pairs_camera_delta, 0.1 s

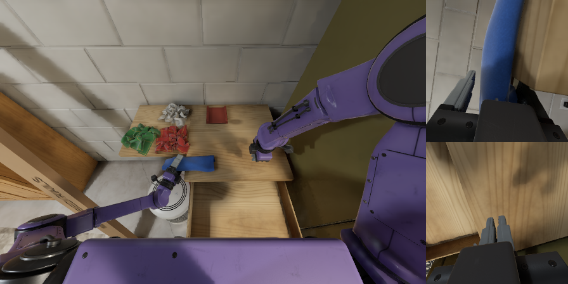R 191 68 640, 0 44 90, -1 -90 44, 8. L -169 100 755, 37 -76 54, 0 58 82, 72. Base. Head 0 54. Camera 1531, 0 -58 -81

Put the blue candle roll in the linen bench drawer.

R: position x=+0 y=+0 z=+0 grip=+1 | L: position x=+0 y=-1 z=-1 grip=-6 | base forward=+0 left=+0 turn_left=+0.0 | head pan=+0.0 tilt=-0.1
